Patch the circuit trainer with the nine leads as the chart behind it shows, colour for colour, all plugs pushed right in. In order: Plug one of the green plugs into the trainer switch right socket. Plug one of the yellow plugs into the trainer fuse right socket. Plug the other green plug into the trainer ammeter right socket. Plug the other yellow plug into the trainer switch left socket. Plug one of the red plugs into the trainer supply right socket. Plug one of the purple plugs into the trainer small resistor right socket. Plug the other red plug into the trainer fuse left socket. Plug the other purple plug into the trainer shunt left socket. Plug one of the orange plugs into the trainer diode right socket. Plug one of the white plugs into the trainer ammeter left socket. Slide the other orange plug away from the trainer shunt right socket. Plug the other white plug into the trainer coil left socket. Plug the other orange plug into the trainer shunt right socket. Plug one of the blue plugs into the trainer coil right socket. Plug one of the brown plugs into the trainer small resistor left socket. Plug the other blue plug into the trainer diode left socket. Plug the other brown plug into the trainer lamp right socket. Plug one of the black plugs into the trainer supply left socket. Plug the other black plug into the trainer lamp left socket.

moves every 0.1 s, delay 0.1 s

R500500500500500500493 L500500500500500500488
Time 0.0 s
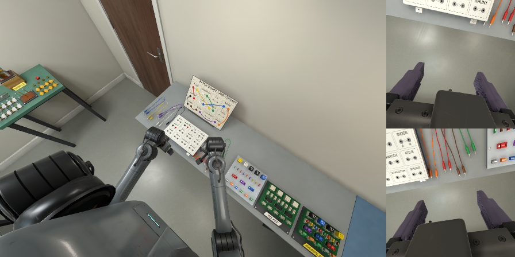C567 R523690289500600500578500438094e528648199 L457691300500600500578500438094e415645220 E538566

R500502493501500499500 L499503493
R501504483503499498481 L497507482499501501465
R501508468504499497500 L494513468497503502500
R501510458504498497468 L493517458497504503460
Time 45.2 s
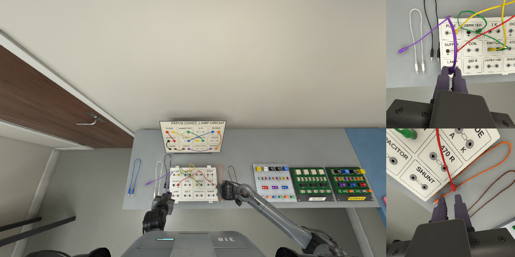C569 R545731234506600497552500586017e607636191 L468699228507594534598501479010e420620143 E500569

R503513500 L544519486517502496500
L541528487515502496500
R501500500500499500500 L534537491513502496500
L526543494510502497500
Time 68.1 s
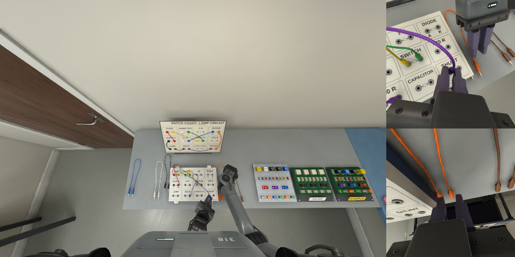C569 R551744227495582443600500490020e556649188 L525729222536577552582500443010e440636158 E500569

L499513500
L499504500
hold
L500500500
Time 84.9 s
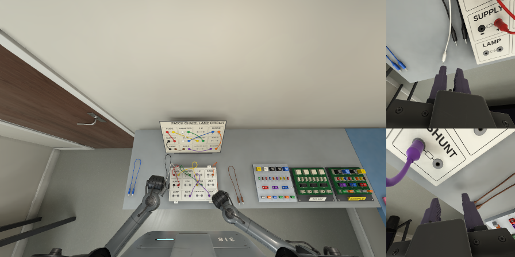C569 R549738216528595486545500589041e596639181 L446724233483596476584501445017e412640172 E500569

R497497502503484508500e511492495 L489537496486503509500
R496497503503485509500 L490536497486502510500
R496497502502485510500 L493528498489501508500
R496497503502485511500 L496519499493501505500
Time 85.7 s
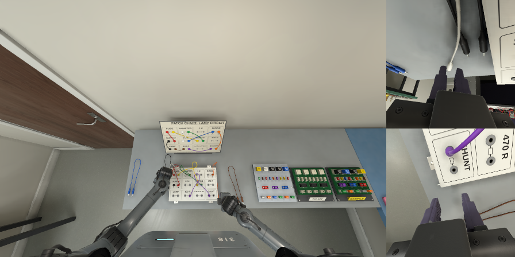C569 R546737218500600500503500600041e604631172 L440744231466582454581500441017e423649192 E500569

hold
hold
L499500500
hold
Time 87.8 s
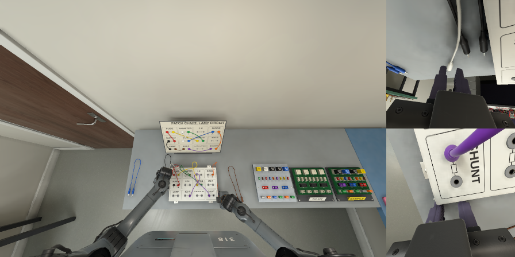C569 R545752219494600501500499600028e598636175 L440744231466582454581500441017e422649192 E500569

R511501499499506499500
R515501500499508499500
R516501500500509499500
R516501500500509499500
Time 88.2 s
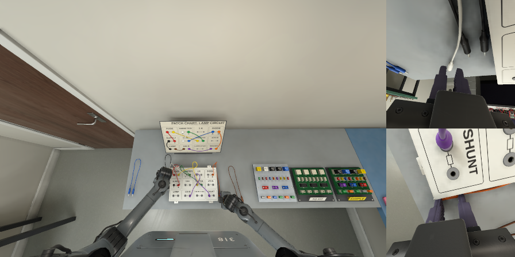C569 R548752219494600501507500600028e599634173 L440744231466582454581500441017e422649192 E500569

R516501500500509499500
R516501501500509499500
R515501501500509499500
R514501501500508499500
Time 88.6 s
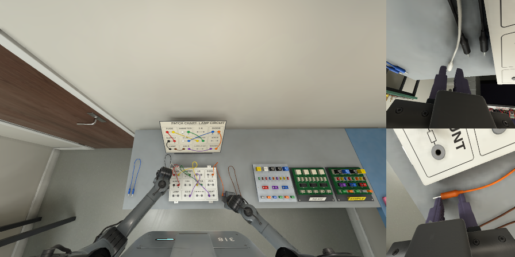C569 R555752219494600502520500598029e600633170 L440744231466582454581500441017e422649192 E500569

R511501501500506500510
R507501500
R503501500500501499500
hold
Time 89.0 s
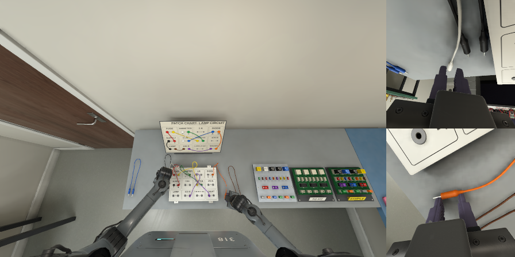C569 R559752219494600502529500596028e601631169 L440744231466582454581500441017e422649192 E500569

hold
hold
R499498500
R499489500
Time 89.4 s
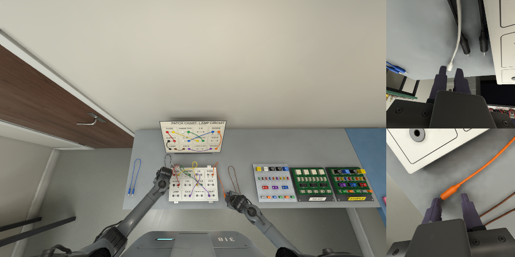C569 R559752219495600502529499596038e601632169 L440744231466582454581500441017e422649192 E500569

R500480500
R501478500
R500481500
R499489500
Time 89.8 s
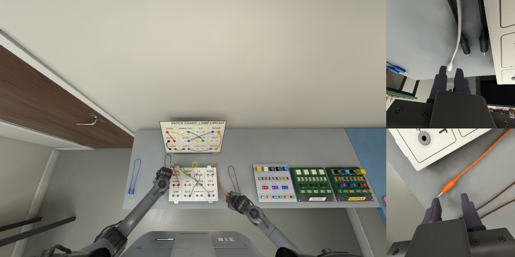C569 R559745219495600502529499596038e603628167 L440744231466582454581500441017e422649192 E500569

hold
R500500500
hold
L500500499499500501500
L496502494496500503500
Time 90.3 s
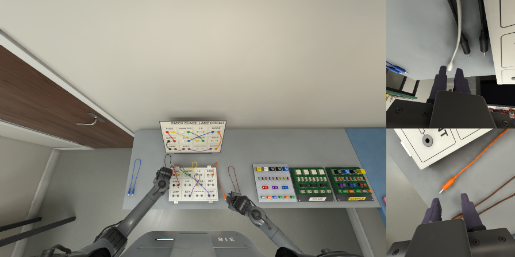C569 R559742219495600502529499596038e605627166 L440744231466582454581500441017e422649192 E500569

L492505489493499505500
L489507484490499506500
L488509482489499507500
L491513486493500505500
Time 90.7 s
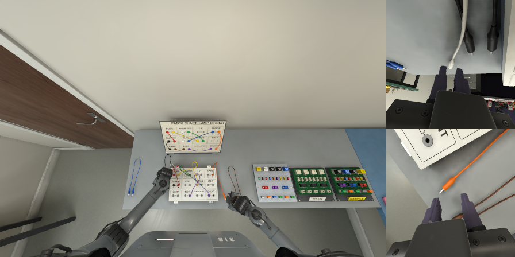C569 R559742219495600502529499596038e605627166 L437746226461575446582500442017e424649195 E500569

L495516493497500502500
L499511497
hold
hold
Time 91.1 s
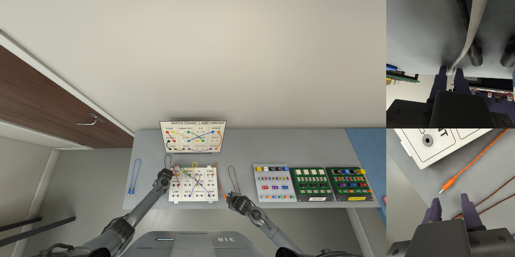C569 R559742219495600502529499596038e605627166 L434751222458568440582500442017e428650199 E500569

L500500501500500500483
hold
hold
hold
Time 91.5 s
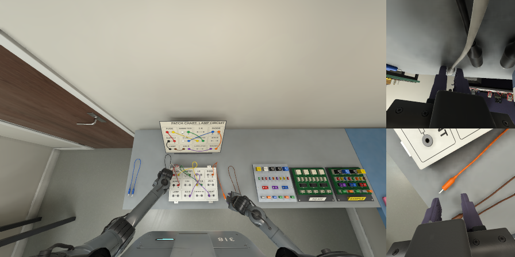C569 R559742219495600502529499596038e605627166 L434751223458568440582500442012e428650199 E500569

hold
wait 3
R500500502499503498497 L500491500503499498500
R499501503498507496500 L501480501507498496500
R496501505497510494500 L502469502511498493500
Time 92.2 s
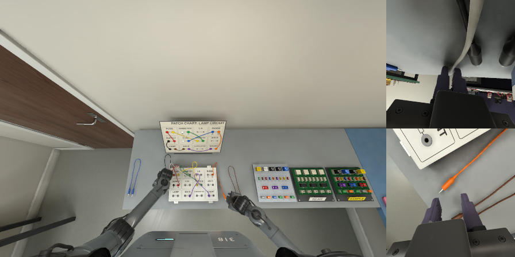C569 R559742219496600502531499595038e604627166 L435750223459570441582500443010e426650197 E500569

R496501506497512492500 L507463503513498491500
R497501507496514491500 L509461503514498491500
R497500507495515491491 L511462503515498491500
R496500507495514492500 L512463504516498490500
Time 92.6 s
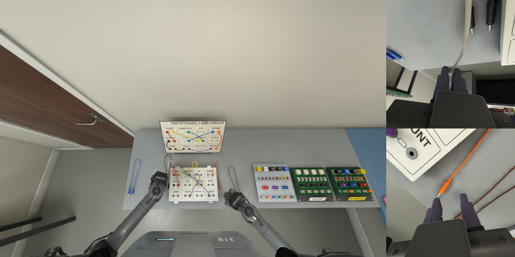C569 R558743222507600496547500588035e598632167 L437735224471584455584500446010e415644181 E500569

R496500506495514492497 L514464505516498490500
R496500505494514492500 L516466505515498491500
R496500506493514492497 L517468505515498491500
R496501506493514493500 L519470506516498491500
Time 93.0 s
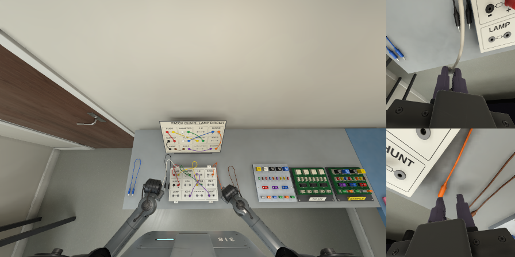C569 R556743224517597485565500576023e590638171 L443719226485596476586500448010e409636167 E500569

R495501506493514493500 L520472506516497491500
R495501505492514493500 L522475506516497491500
R495501505492514494500 L524478506516497491500e498484482
R495501504492514495500 L525481506516496492500e498487485
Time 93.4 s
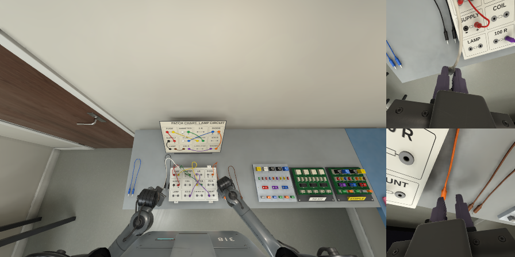C569 R554743227523593470580500560020e580644177 L452706228499600499588500452010e405628158 E500569

R496501504492514495500 L527485506516495492500e499490489
R496501504491514496500 L528490507516495492500
R495501504492512497500 L529494507516495492500
R496501503494509497500 L531501506516495493500
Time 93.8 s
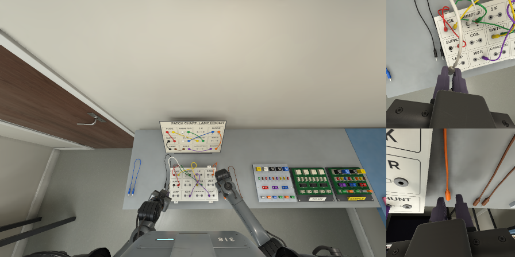C569 R552744229520586454591500541020e570648184 L464700231511597524591500458010e405624152 E500569

R498501501496507498500 L531509507516494494500
L530521508516493494500
L528531509515492495500
L524540508513491496500
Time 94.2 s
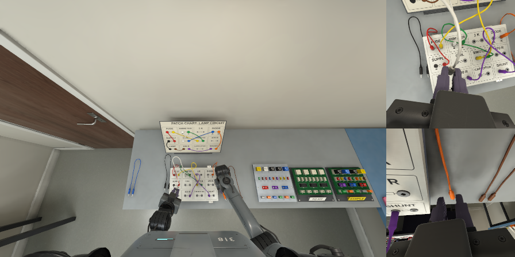C569 R551744229517582446595500531020e566649188 L477704234516587547594500467010e413624149 E500569

L517545507510491497500
L510547505507493498500
L505545505504494499500
L502536503502496499500
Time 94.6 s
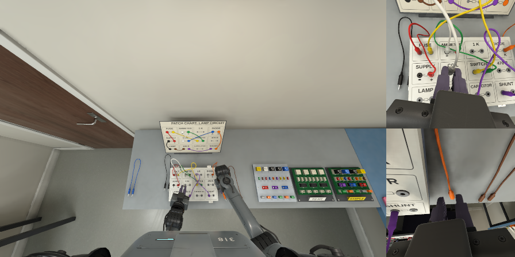C569 R551744229518582446595500531020e566649188 L485723237513577562598500480010e425632153 E500569

L500524501
L499512500
hold
hold
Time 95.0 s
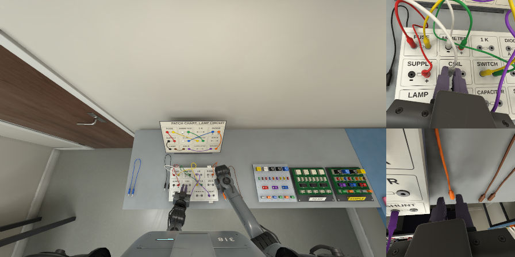C569 R551744229517582446595500531020e566649188 L485734238511576564599500483010e430636158 E500569

hold
hold
hold
hold
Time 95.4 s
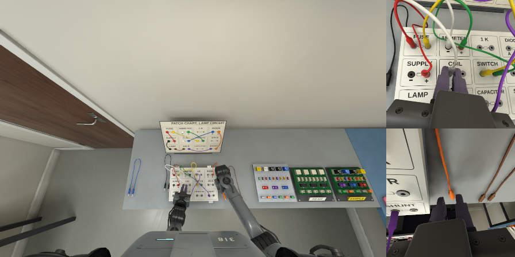C569 R551744229517582446595500531020e566649188 L485734238511576564599500483010e430636158 E500569

hold
hold
hold
hold
R501501496496500499500 L500501499502500500500
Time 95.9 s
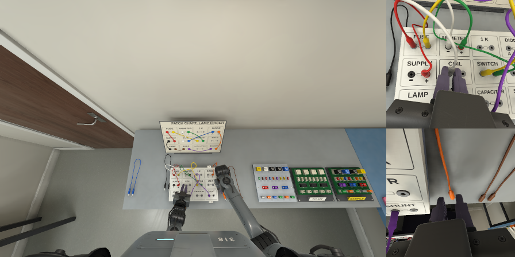C569 R551744229517582446595500531020e566649188 L485734238511576564599500483010e430636158 E500569

R503503491493500497500 L500501499503500500500
R504504488491500496500 L500501500503500500500
R505505485489500496500 L500501500502500500500
R505507485489499497500 L500501499502500500500
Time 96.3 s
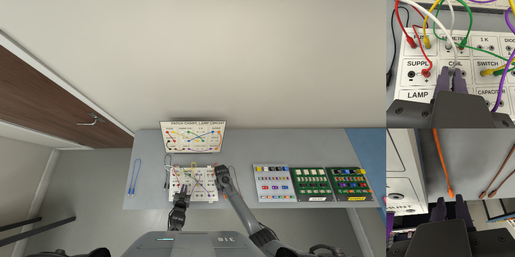C569 R552745226520577439595500531020e565650191 L485735238511574567599500483010e430636158 E500569

R505509486490499497500 L500501499503500499500
R504512490493500498500
R501513495
R500508499 L500501500
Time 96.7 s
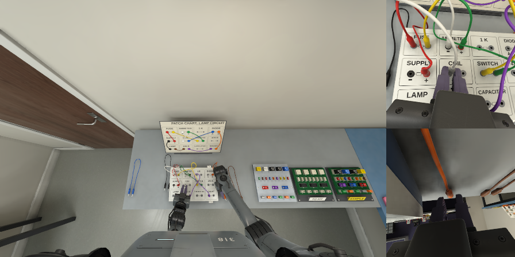C569 R554749220524566429595500532020e562651197 L485735238512571569599500483010e431636158 E500569

L500503500
L500505500
L500506500
L500509499
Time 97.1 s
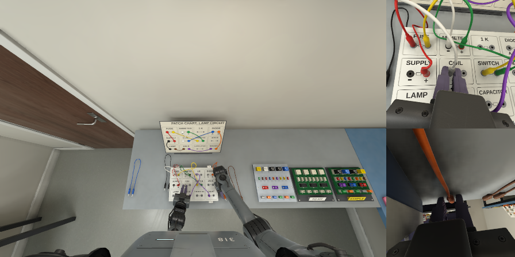C569 R554751220524566428595500532020e562651199 L485736238512571569599500483010e431636159 E500569

L500512497
L499513496
L499514495
hold
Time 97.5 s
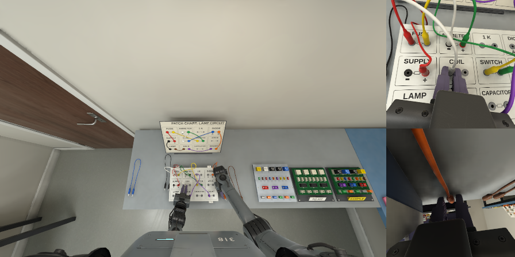C569 R554751220524566428595500532020e562651199 L485740238512570570599500483010e433638160 E500569

hold
L499507496
R500500499500500500480 L500504498496500501510
L500503498496500501507
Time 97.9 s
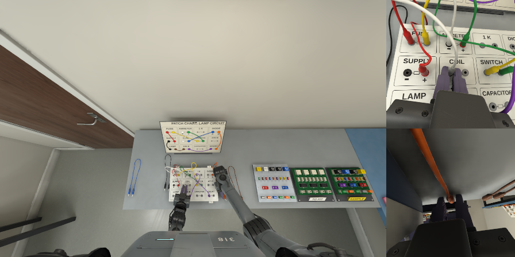C569 R554751220524565428595500532020e562651199 L485740238512570571599500483010e433638160 E500569

hold
hold
R500500499
hold
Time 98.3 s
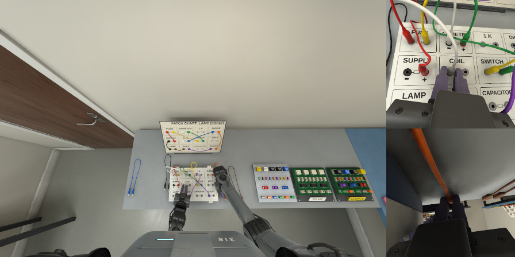C569 R554751220524566428595500532010e562651199 L485740237511571569599500483017e433638160 E500569

hold
hold
hold
R500491501504500501500 L498492493
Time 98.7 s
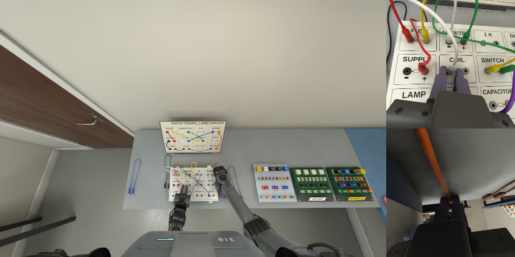C569 R554751220524566428595500532010e562651199 L485740237511572569599500483017e433638160 E500569

R499481502508500502500 L496482485
R499474499511500504500 L494474479495500501500e481485481
R498470500514500505500 L490469481490500502500
R497467502516500505500e516484454 L485468486486500503500
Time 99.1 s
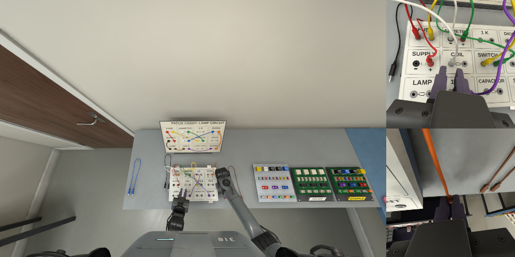C569 R553742220520576438595500532010e566649188 L483731231511575565599500483017e428633155 E500569

R496467501517500505500e514482457 L482469489483500503500
R496469501517501506500e515481460 L477471493482499503500
R495470501517501506500e516479464 L474474494483499503500
R494470501517500506500e518477468 L470476495483499503500
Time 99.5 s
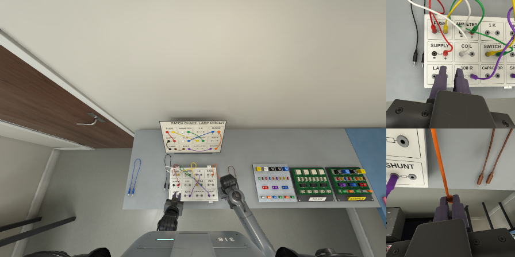C569 R552728221513591460595500531010e573642169 L474718227507590544599500484017e420626148 E500569

R494472501517500505500e521476471 L467478498482499503500
R494474501517500505500e524476475 L463481500482499503500
R494476501517500506500e530475481 L460484501482499502500
R492478501517500506500e539474490 L457488504482499502500
